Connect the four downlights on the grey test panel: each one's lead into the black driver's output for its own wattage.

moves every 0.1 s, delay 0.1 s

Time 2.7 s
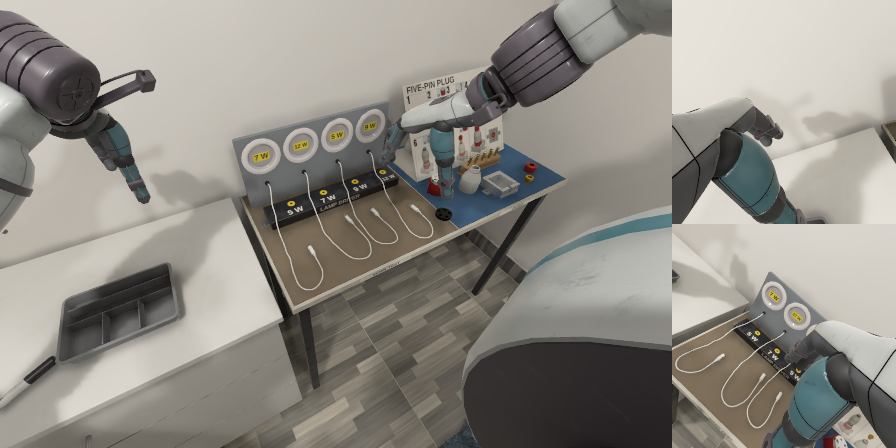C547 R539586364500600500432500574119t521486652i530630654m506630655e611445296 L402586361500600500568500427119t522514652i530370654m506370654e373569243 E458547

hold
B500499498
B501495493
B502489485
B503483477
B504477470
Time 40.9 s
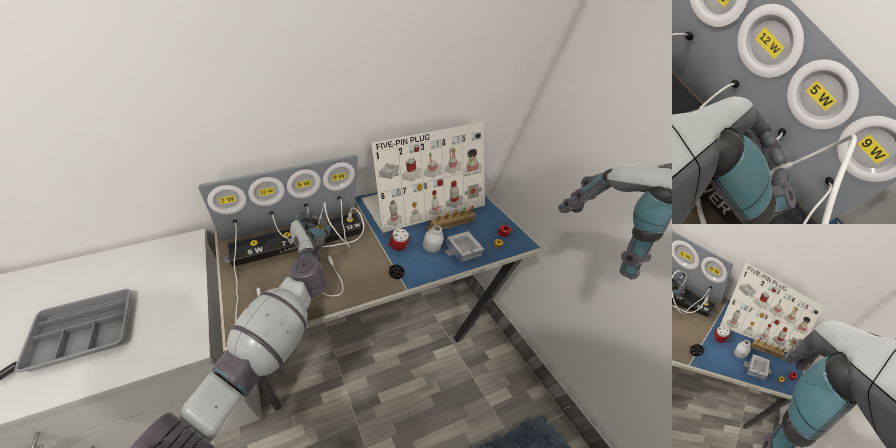C546 R611593333500600500491500600119t521486652i530630654m506630655e638456231 L488673421552524582584500446000t524455633i527430635m509444579e432652261 E495546

L500502501
L501503502
L501504502
L500505503
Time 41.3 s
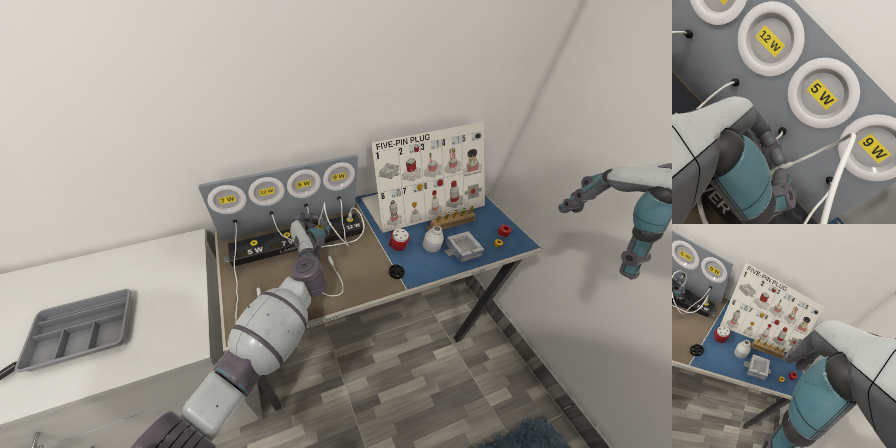C546 R611593333500600500491500600119t521486652i530630654m506630655e638456231 L488674422552524582584500446000t524455633i527430635m509444579e433652262 E495546

L499505503
L499504503
L500500499
hold
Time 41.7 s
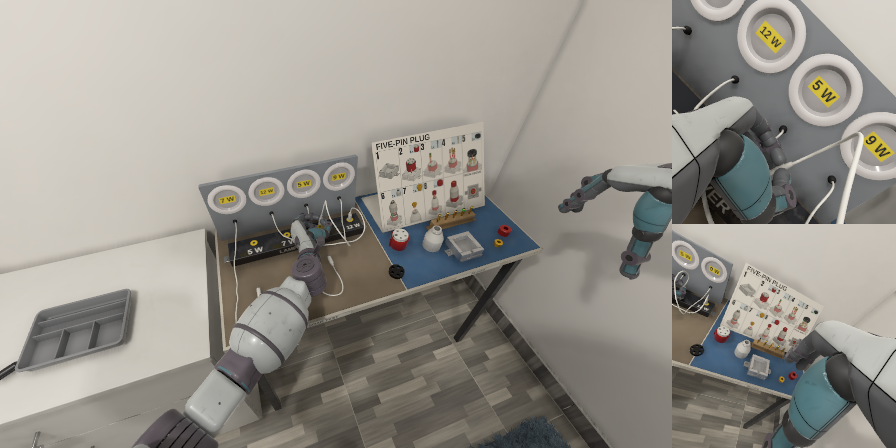C546 R611593333500600500491500600119t521486652i530630654m506630655e638456231 L488675422552524582584500446000t525455633i527430635m509444579e434652263 E495546

hold
hold
hold
hold
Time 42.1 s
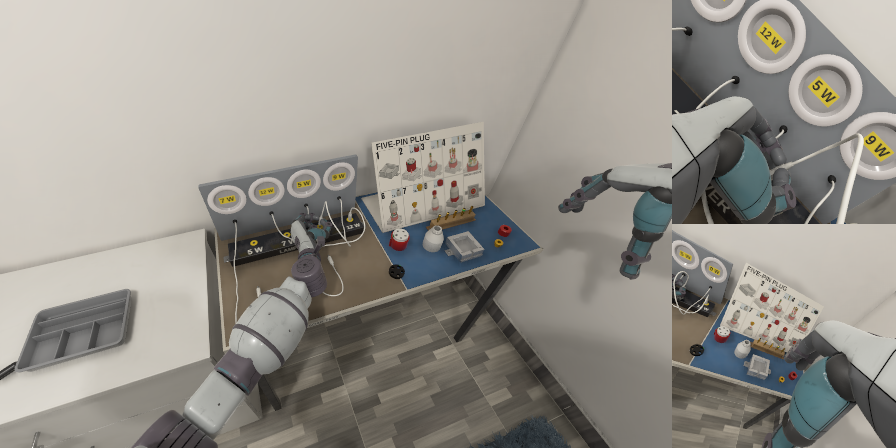C546 R611593333500600500491500600119t521486652i530630654m506630655e638456231 L488674422552524582584500446000t524455633i527430635m509444579e433652262 E495546

L499501500t501489495i502510495m500500501
L499504500t502483491i503516491
L500507499t503480489i504518489
L500508497i503518489
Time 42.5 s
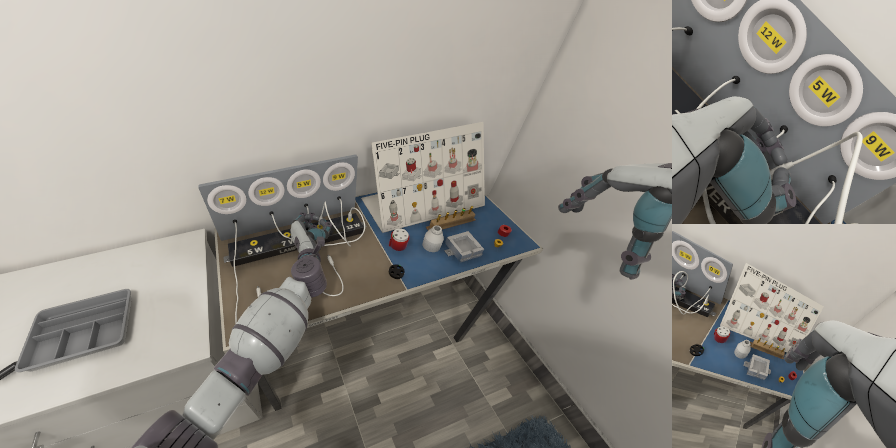C546 R611593333500600500491500600119t521486652i530630654m506630655e638456231 L488675422552524582584500446000t525454632i529431635m509444580e434652262 E495546

L499508497499500501500m500500499
L498508497497500502500
L497508496493500504500i504519488
L495509495489499506500
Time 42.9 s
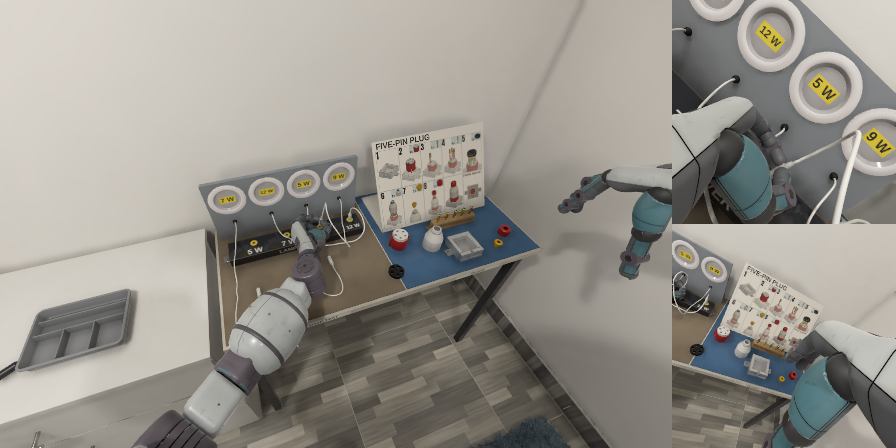C546 R611593333500600500491500600119t521486652i530630654m506630655e638457231 L488676422552529581584501446000t525454633i527431635m508444579e432652263 E495546

L494508494487499508500
L494507493486499508500
L494508493487500507500
L496508494490500505500
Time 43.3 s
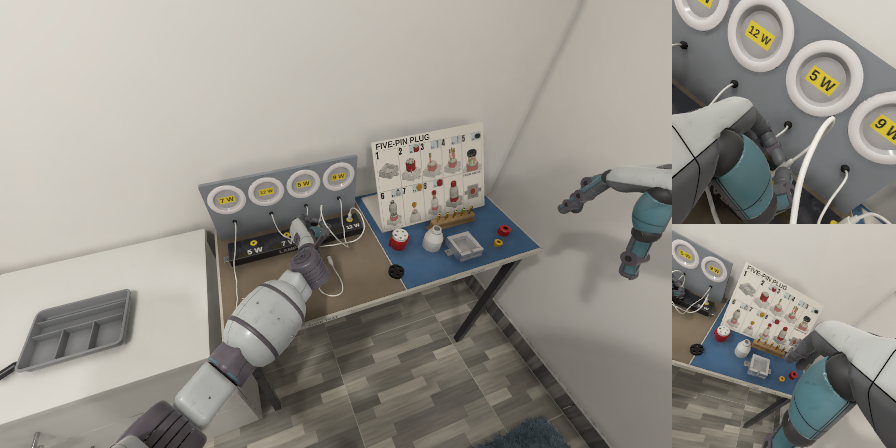C546 R611593333500600500491500600119t521486652i530630654m506630655e637456231 L487677420547547575584501446000t527455633i527430636m508444579e427650266 E495546

L498507497494500503500t500479488
hold
hold
hold
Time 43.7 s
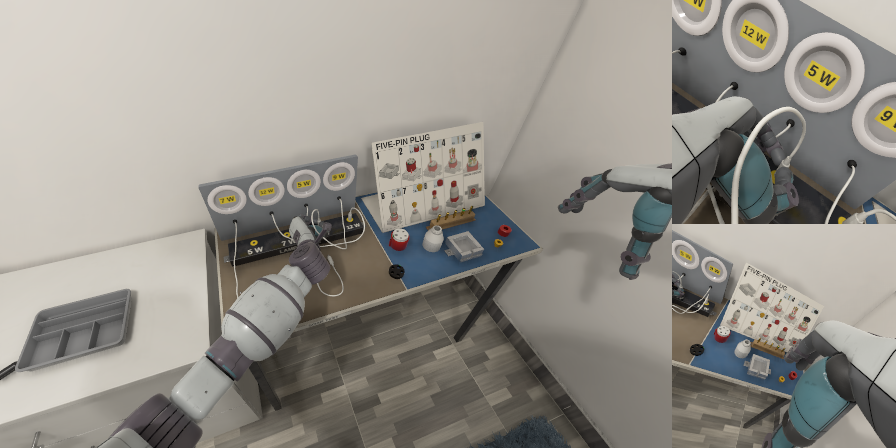C546 R611593333500600500491500600119t521486652i530630654m506630655e637456231 L487678420546551572584500446000t527455633i527430636m508444579e426649268 E495546

L498508497498500501500t501476486i505523485
L498510496495500503500t501475485i505523484
L498511496493499504500
L498512496493499504500i505524484
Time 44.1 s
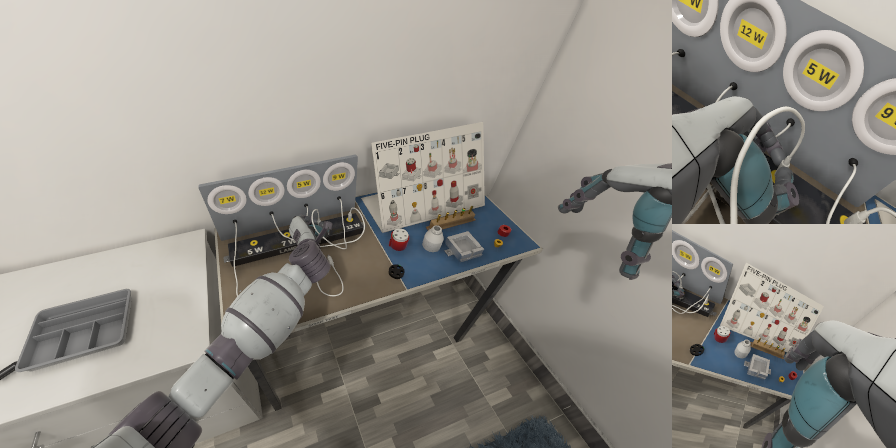C546 R611593333500600500491500600119t521486652i530630654m506630655e638456231 L486679420545556570584501446000t528455634i527430636m508444579e426648269 E495546

L498511496495500503500
L497512495497500501500
hold
hold
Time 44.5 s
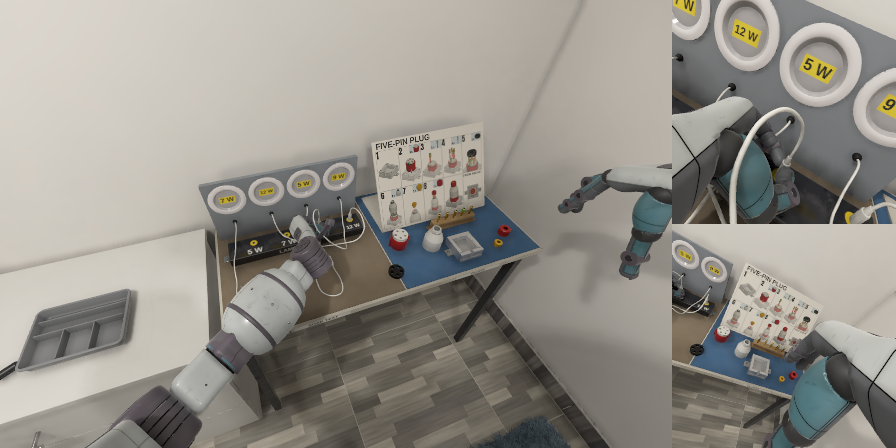C546 R611593333500600500491500600119t521486652i530630654m506630655e638456231 L486679420543559568584501445000t529455634i528430636m508444579e426647270 E495546

L498512496498499500500
L498513496497499501500
L499514496496499501500
L499514496495499501500
L499514496495499501500
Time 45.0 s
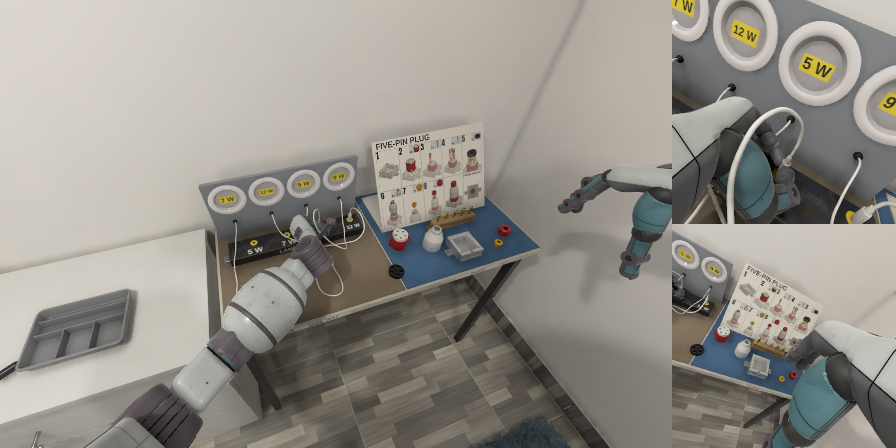C546 R611593333500600500491500600119t521486652i530630654m506630655e638456232 L486679420542562566584501446000t529455634i528430636m508444579e426647272 E495546

hold
hold
L499514497498500500500
hold
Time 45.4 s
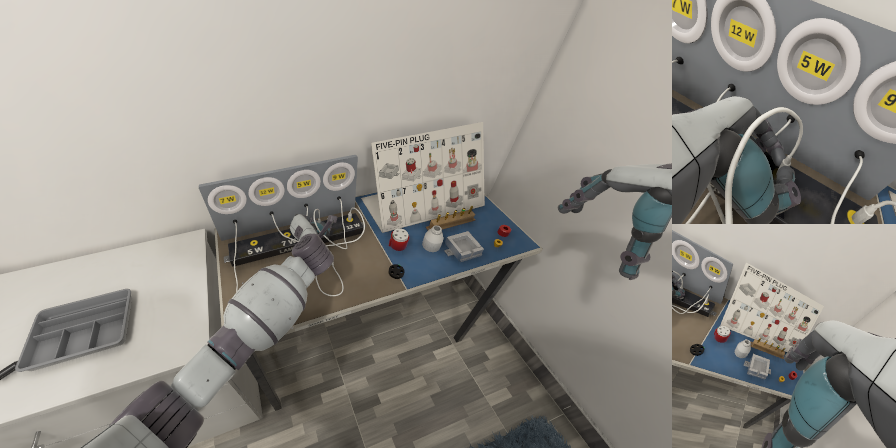C546 R611593333500600500491500600119t521486652i530630654m506630655e638456232 L486679420541563565584501446000t530455633i528430636m508444579e426646272 E495546

hold
L500503500499500500500
L500503499
L500502499499499499500
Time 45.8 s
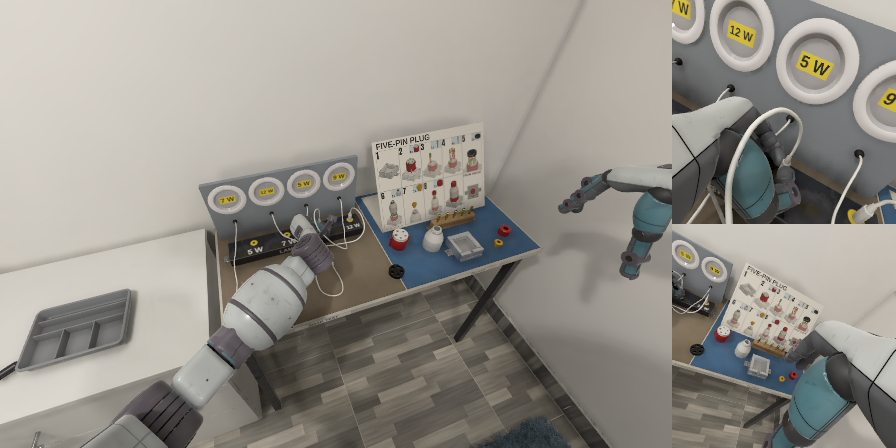C546 R611593332500600500491500600119t521486652i530630654m506630655e637456231 L486679419541564565584501445000t530455634i527430636m508444579e426646272 E495546

L500501499499499499500
L500500499
hold
hold
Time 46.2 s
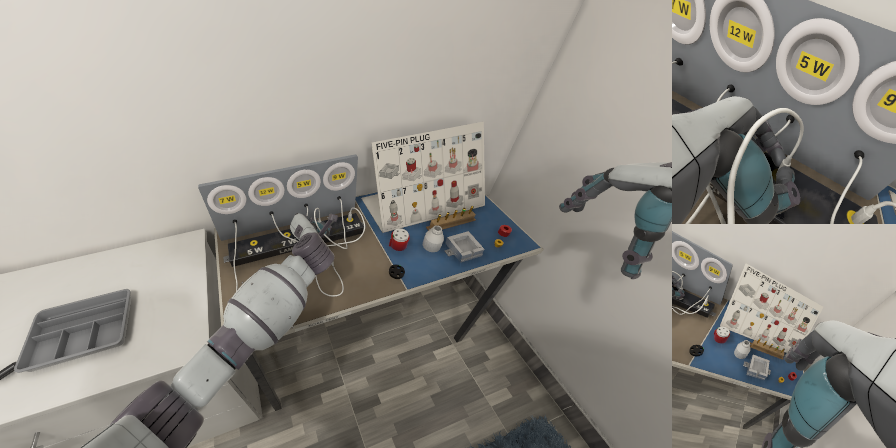C546 R611592332500600500491500600119t521486652i530630654m506630655e637456230 L487679419541564565584501446000t529455634i527430637m509444579e426646272 E495546

hold
hold
L500500498
hold
hold
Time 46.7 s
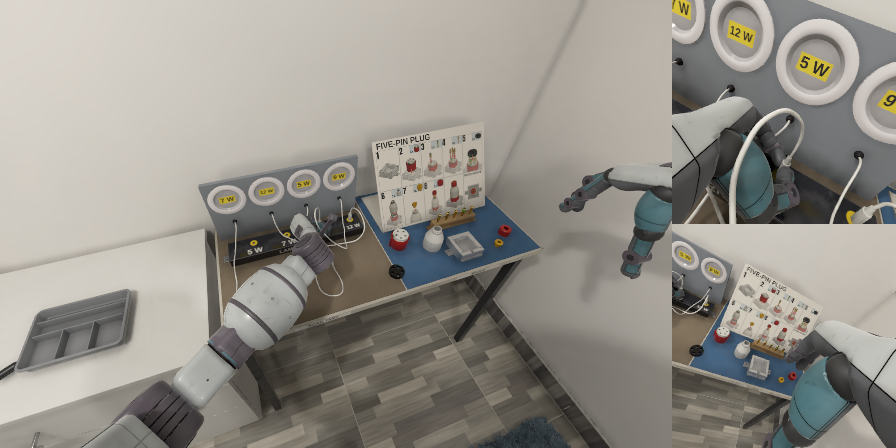C546 R611592332500600500491500600119t521486652i530630654m506630655e637456230 L487679419541564565584500446000t528455634i527430637m509444579e426646272 E495546

L500501498
L500502498t498483490i503516489m500501503
L500503499t497497496i501502495m500500507
L499503499t496506499i498493498m500503511
Lt497507500i496492499m500501511
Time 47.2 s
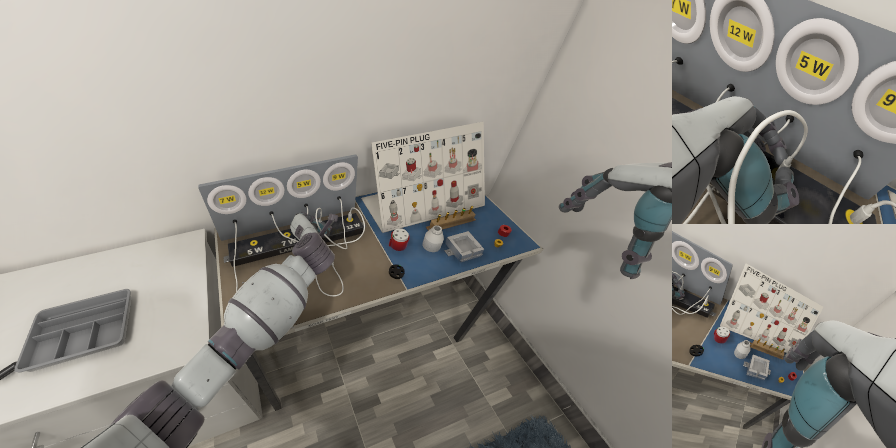C546 R611592333500600500491500600119t521486652i530630654m506630655e637456231 L487679419541564565584500446000t527456633i529429635m509445584e426646272 E495546

L498503498t498507501i497492501m500500510
L498501496t499503501i499497501m500498507
L496500493
L493498488t500499500i500501500
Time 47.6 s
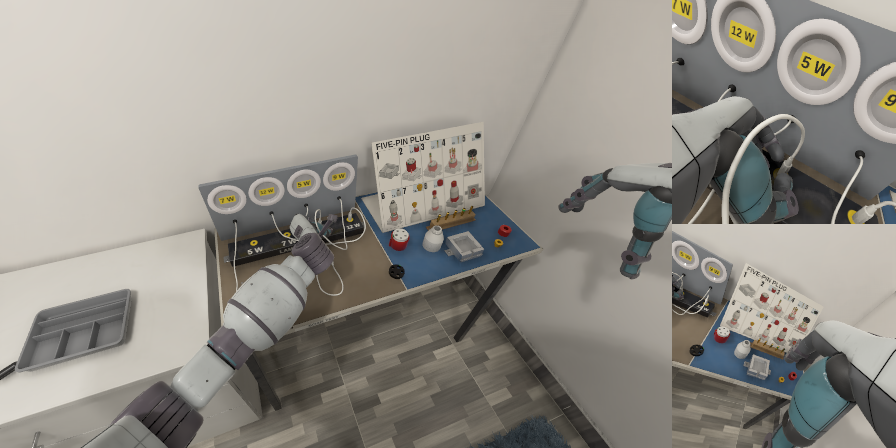C546 R611592333500600500491500600119t521486652i530630654m506630655e637456231 L486679418541564565584500446009t524462633i526421635m509445596e425647271 E495546

L491497481
L489494470m500500499
L488492461500501500500m500501498
L485489452503505500500m500501497
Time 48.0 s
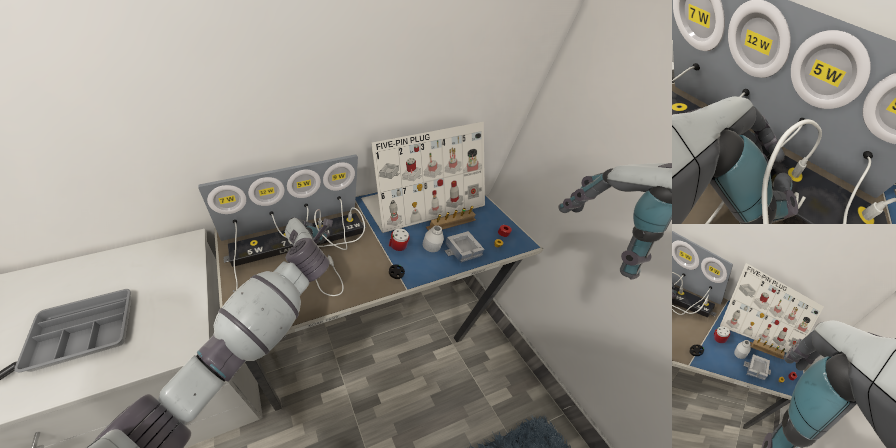C546 R611592333500600500491500600119t521486652i530630654m506630655e637456231 L482676409541564565584500446008t524462633i526421635m509445596e418649262 E495546

L483486449508510499500
L483484456513517499500m500500498
L486482468517522500500
L488480478520525502500
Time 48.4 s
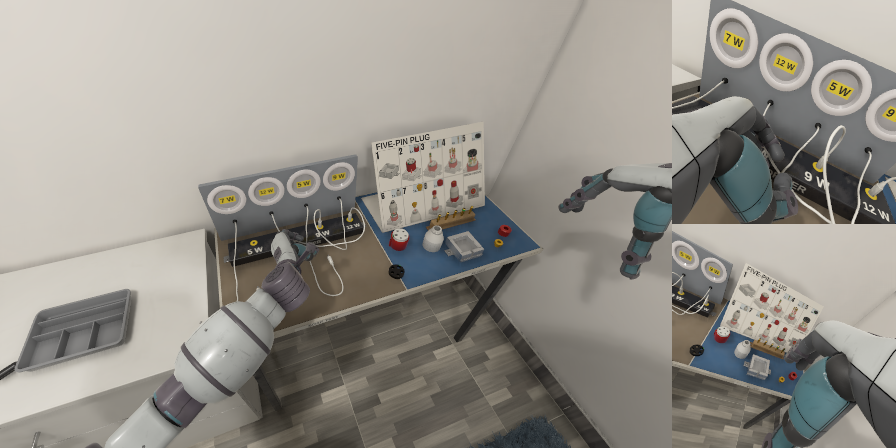C546 R611592333499600500491500600119t521486652i530630654m506630655e637456231 L477670391552556565575508434007t524461633i526422635m509446593e398647245 E495546

L491481483520525504500
L492479486521524506500
L492476488521524508500
L491475488521523511500
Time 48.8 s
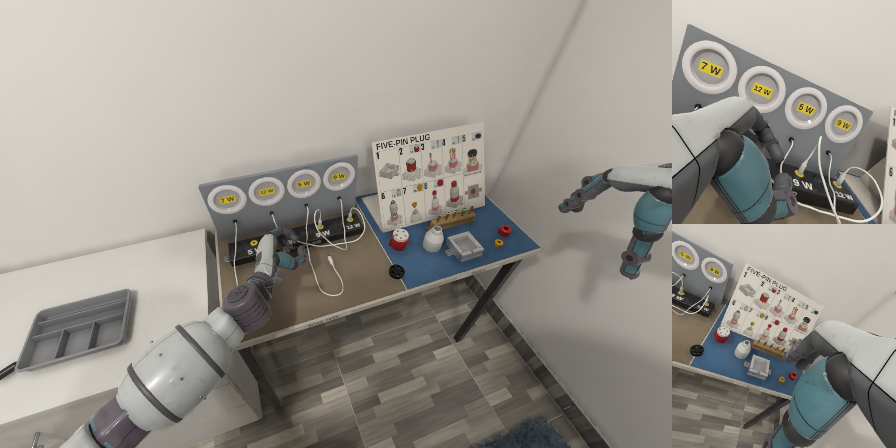C546 R611592333500600500491500600119t521486652i530630654m506630655e638456231 L474661384568544559548533419007t524461633i526422635m509446593e385642236 E495546

L489474489520521514500
L487476487519520516500
L483477487518519518500
L478482486516518520500e480486496
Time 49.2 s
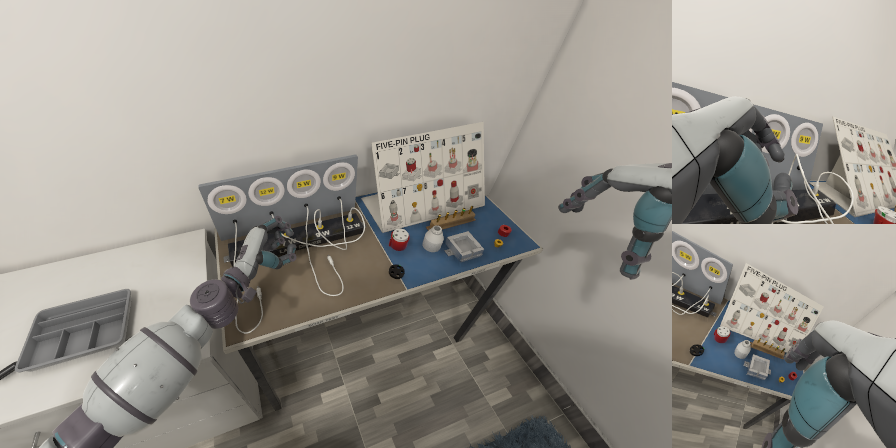C546 R611592333500600500491500600119t521486652i530630654m506630655e638456231 L470650379575544549515561422007t524461633i526422635m509446593e381640231 E495546

L475487486514517522500e470477502
L472493487512516525500
L472499487509516526500
L472502488506516527500
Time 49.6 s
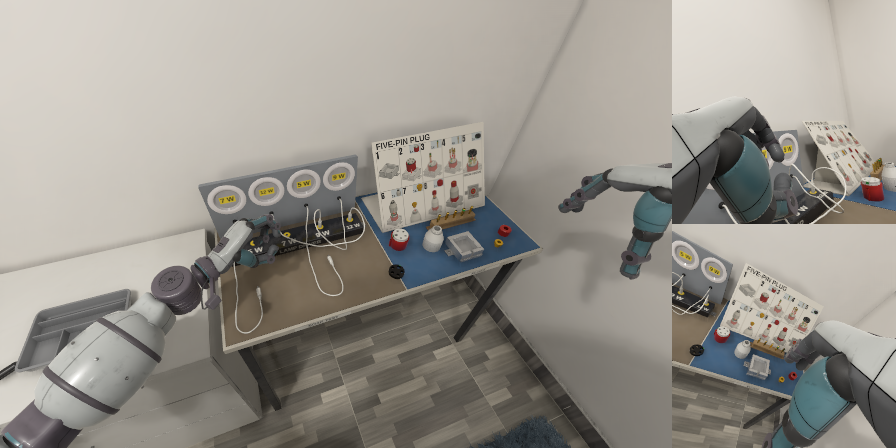C546 R611593333500600500491500600119t521486652i530630654m506630655e637456231 L459647373568559543477573435007t524461633i526422635m509446593e367628233 E495546

L474505489504515528500
L476510491502514529500
L479515492499514529500
L483519494496514529500
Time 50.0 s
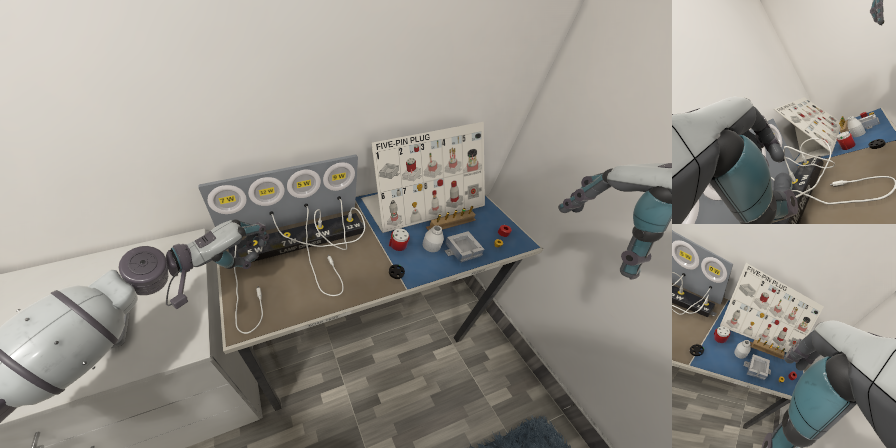C546 R611592333500600500491500600119t521486652i530630654m506630655e637456231 L449650368549580535439560447007t524461633i526422635m509446593e352609240 E495546

L488522496493514528500
L493526498491514528500
L497530499490513527500e508488541
L499535501490511523500
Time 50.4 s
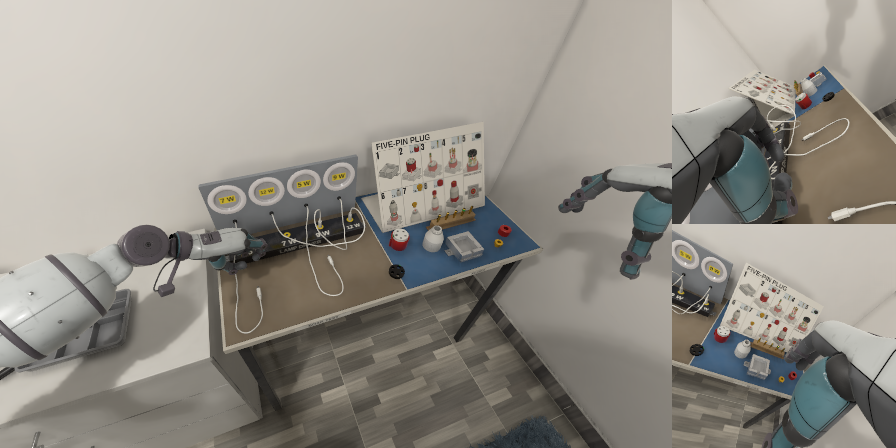C546 R611593333500600500491500600119t521486652i530630654m506630655e638456231 L443661366520596520413526458007t524461633i526422635m509446593e351600254 E495546

L500538501491508517500
L501538500494505510500
L501532500
L500519500
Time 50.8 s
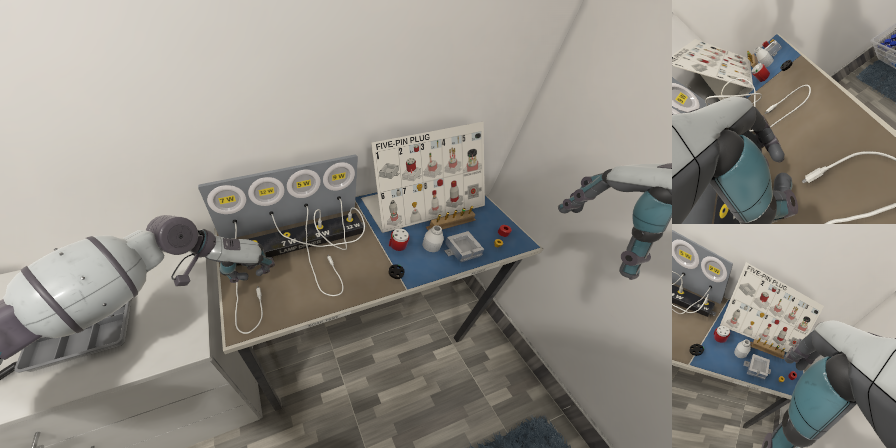C546 R611593333500600500491500600119t521486652i530630654m506630655e637456231 L442676366501600509406504466007t524461633i526422635m509446593e357603263 E495546

L500508499
hold
hold
hold
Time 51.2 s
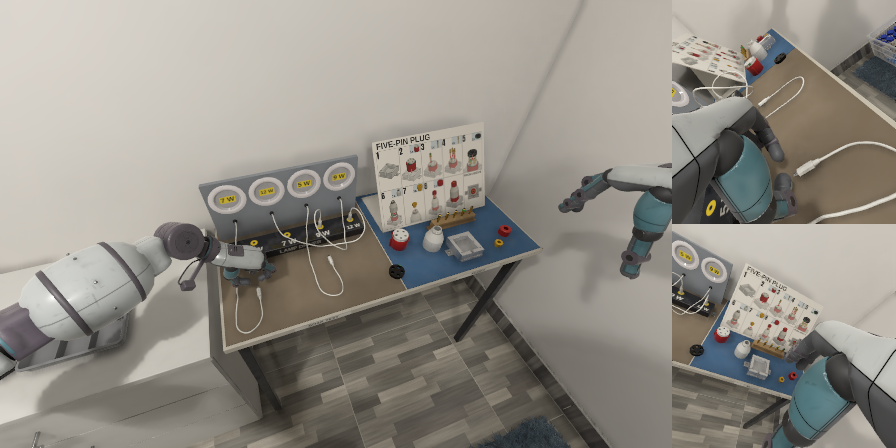C546 R611593333500600500491500600119t521486652i530630654m506630655e638456231 L443679366501600509406504466007t524461633i526422635m509446593e357604263 E495546

L503504495500501500500
L506508489500502500500
L508514485499503500500
L507517486
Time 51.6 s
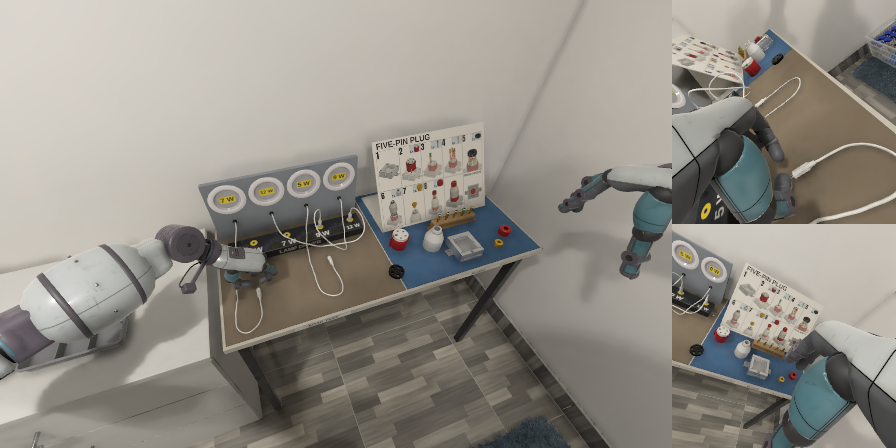C546 R611593333500600500491500600119t521486652i530630654m506630655e638456231 L444681363501600508406503467007t524461633i526422635m509446593e357605261 E495546

L505516490
L502512495
L501507499
L500506500t500499500i500502500
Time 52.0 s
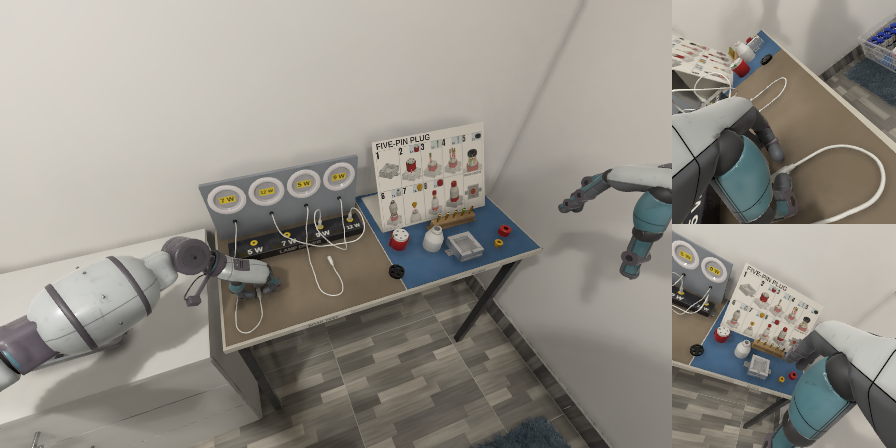C546 R611593333500600500491500600119t521486652i530630654m506630655e638456231 L446687359501600508405503469007t524461633i526422635m509446593e358607260 E495546

L500505500t500495500i501505500
L500504500
Li500505500
L499503500t500497500i500504501
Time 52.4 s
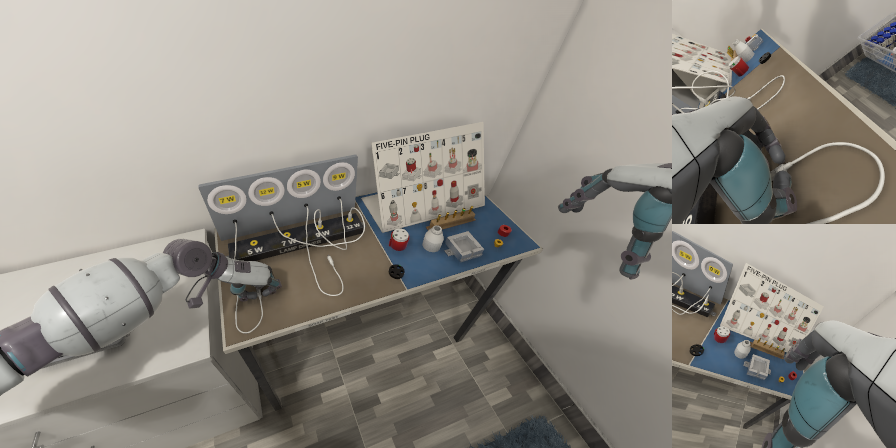C546 R611593333500600500491500600119t521486652i530630654m506630655e638456231 L446688360501600508405503469001t524457633i527426635m509446593e359608260 E495546

Li500504501
Lt500501499i500500501
Lt501498498i501502499m500500498
Lt501495497i501504497m500501496
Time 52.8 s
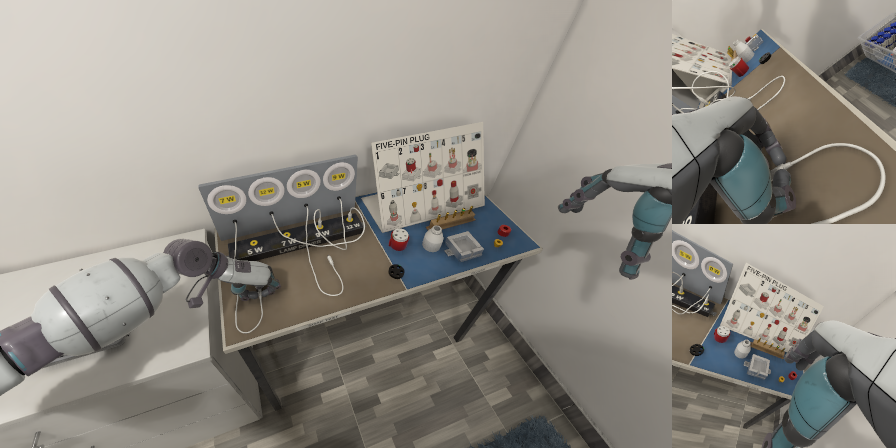C546 R611593333500600500491500600119t521486652i530630654m506630655e638456231 L446688360501600508405503469000t524457633i527429635m509446593e359608261 E495546

hold
Lt501494498i501505499m500500496
Lm500500496
Lm500500496
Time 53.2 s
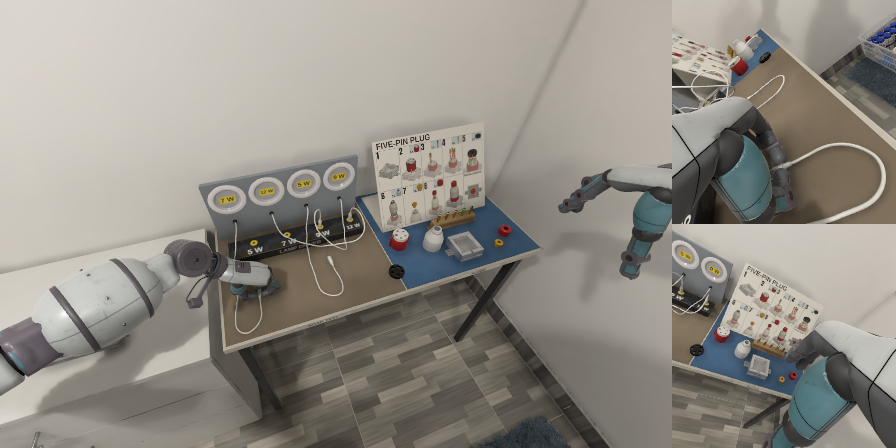C546 R611593333500600500491500600119t521486652i530630654m506630655e638456231 L446688360501600508405503469000t524455632i528429634m509446588e359608260 E495546

Li500506498m500500496
Lt501494498m500500496
hold
L499500500m500500497
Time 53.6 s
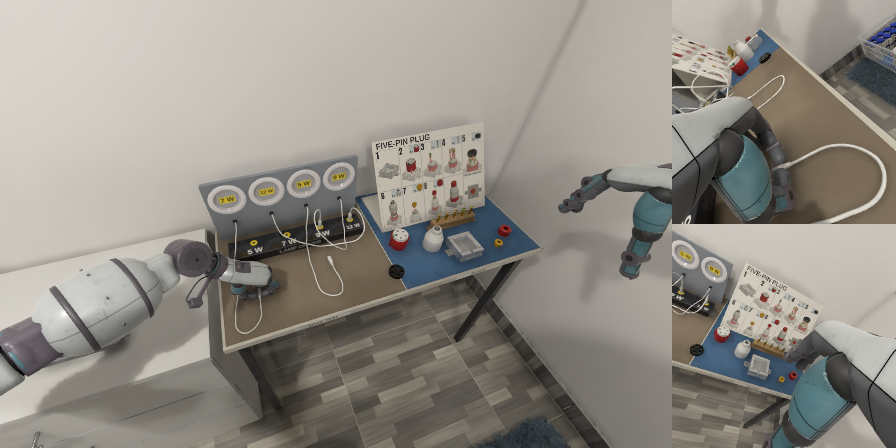C546 R611593333500600500491500600119t521486652i530630654m506630655e638456231 L446688360501600508405503469000t524455632i527430634m509446583e359608260 E495546

L499496500
L499492500m500499498
L499487500e495492502
L500479500500501498500m500498498e493489500
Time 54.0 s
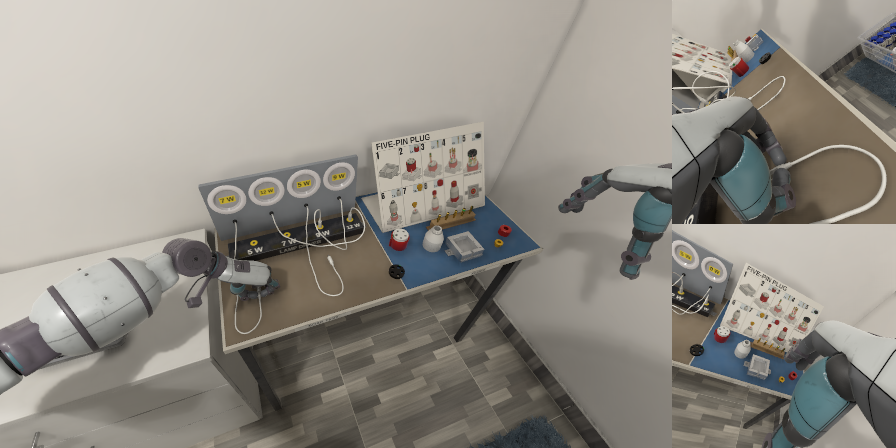C546 R611593333500600500491500600119t521486652i530630654m506630655e637456231 L446686359501600508405503468000t524455633i527430635m509445580e358606260 E495546

L500467500500500494500
L501459502498499486500
L502461504495496478500
L504469509493493472500
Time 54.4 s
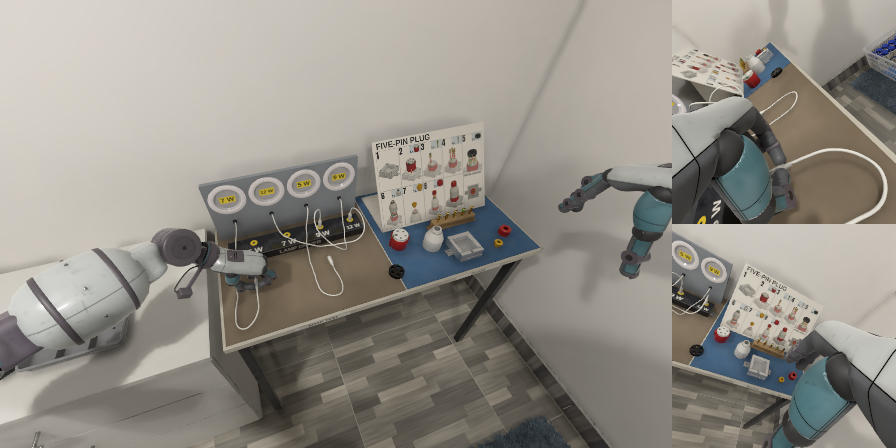C546 R611593333500600500491500600119t521486652i530630654m506630655e638456231 L447673360513599507406515468000t524455633i527430635m509444578e354603258 E495546

L506476513491489471500
L509483517490485472500
L511488519489482474500
L513494519489480476500
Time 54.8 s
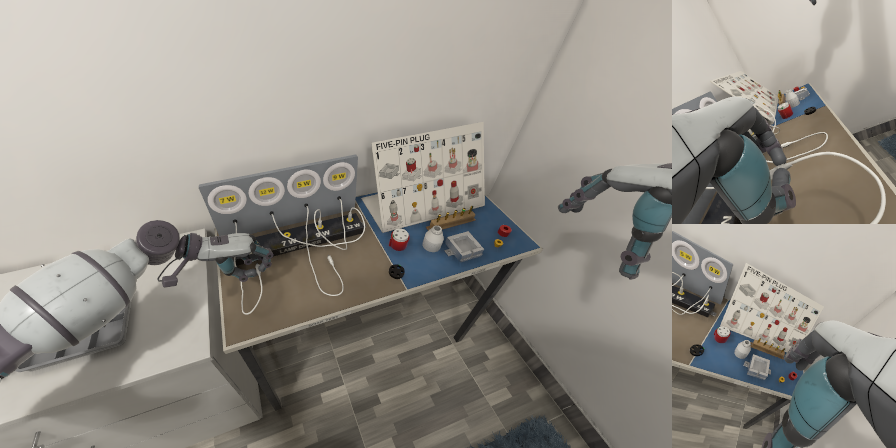C546 R611593333500600500491500600119t521486652i530630654m506630655e638456231 L451663365549587501425542450000t524455633i527430635m509444578e358611253 E495546

L513498518489479478500e513523488
L513501517489477480500
L511502517489475481500
L512502515490474481500
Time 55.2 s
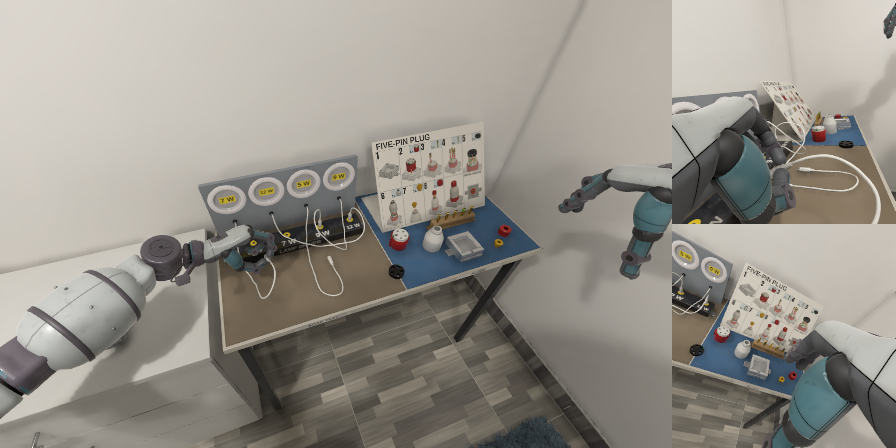C546 R611592332500600500491500600119t521486652i530630654m506630655e637456231 L457660372571570506457550425000t524455633i527430635m509444578e363620248 E495546

L511503515490474482500
L511503513491473483500
L511502513492472484500
L511503512492472484500
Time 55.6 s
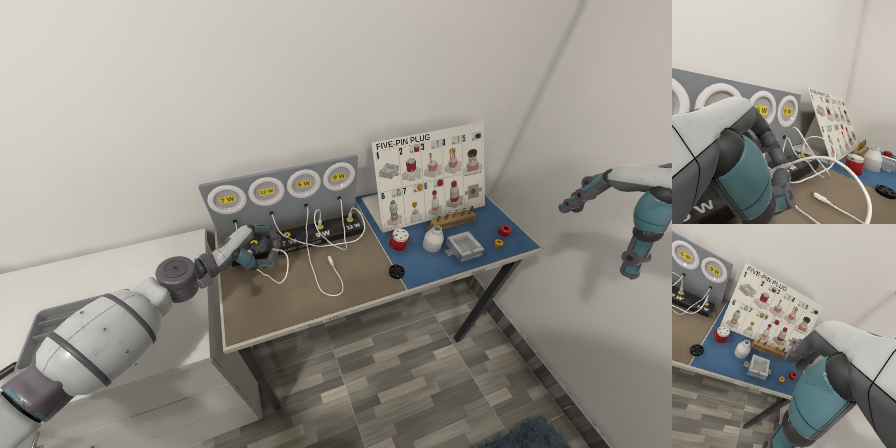C546 R611592333500600500491500600119t521486652i530630654m506630655e637456231 L461660379581554525498544410000t524455633i527430635m509444578e368627242 E495546

L511503512493471484500e516516493
L511503512494471484500e525524493
L511505511494471485500e535531491
L510505511495471486500
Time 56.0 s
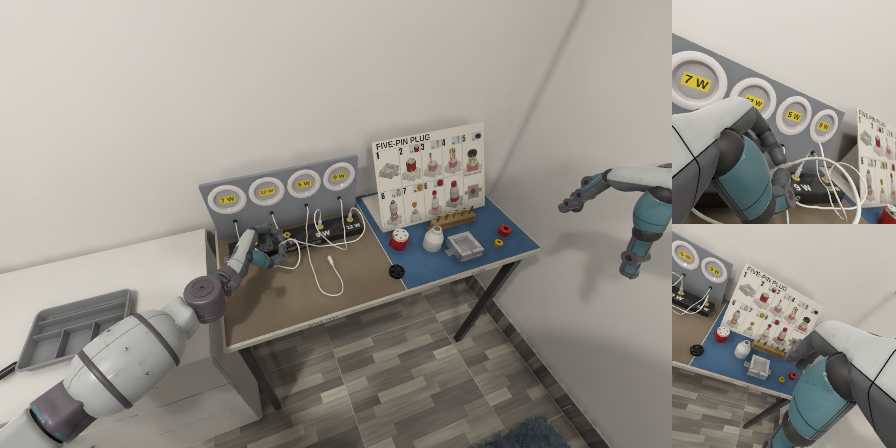C546 R611593333500600500491500600119t521486652i530630654m506630655e638456231 L465660385576539551541532414000t524455633i527430635m509444578e376635240 E495546

L510504511495470486500
L510507511496470486500
L509508512497469486500
L508510514498470487500
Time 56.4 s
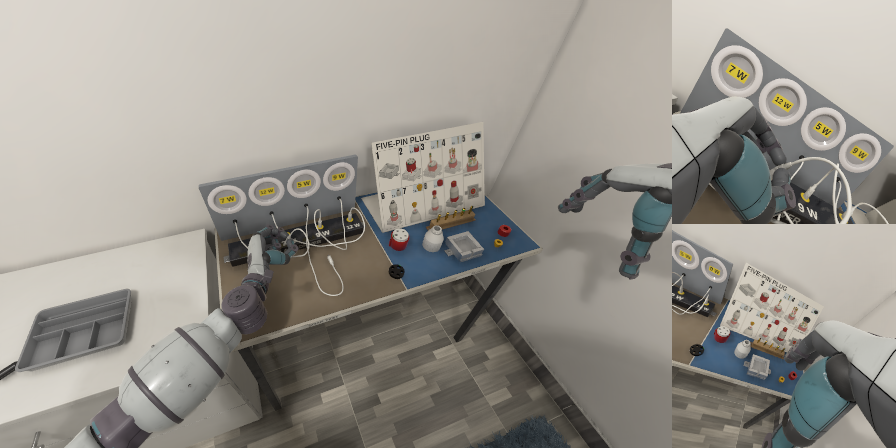C546 R611593333500600500491500600119t521486652i530630654m506630655e638456231 L467662391558530576575515436000t524455633i527430635m509444578e399650237 E495546

L507512515498473488500
L504518515499479491500
L501524515499486494500
L499522512500492497500
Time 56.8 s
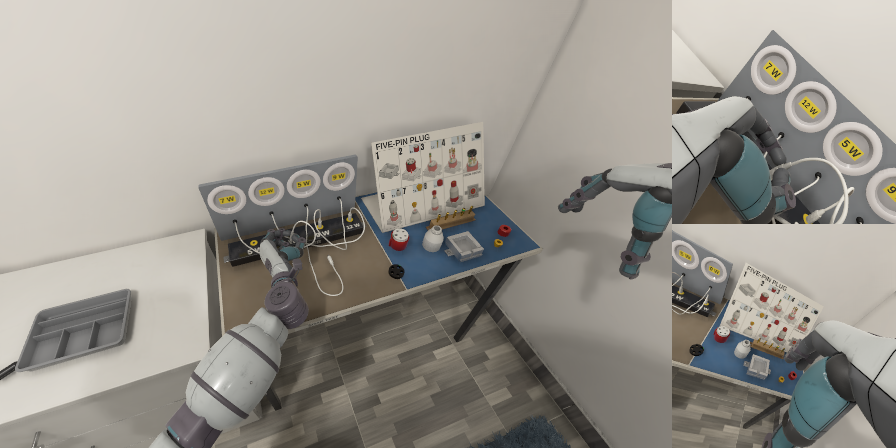C546 R611593333500600500491500600119t521486652i530630654m506630655e637456231 L468667397535525590593502463000t524455633i527430635m509444578e423657239 E495546

L498512507500496499500
hold
hold
hold
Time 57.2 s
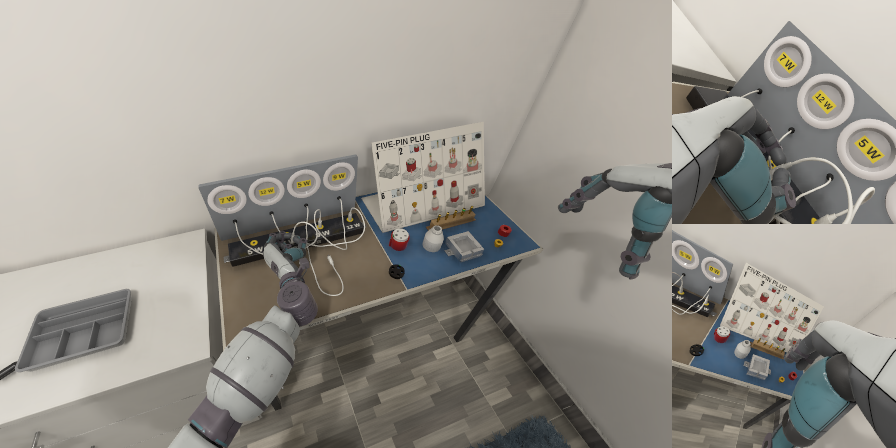C546 R611593333500600500491500600119t521486652i530630654m506630655e638456231 L468671400531524592595500468000t524455633i527430635m509444578e426658241 E495546

L497497505
L493495512
L490494518
L490497519
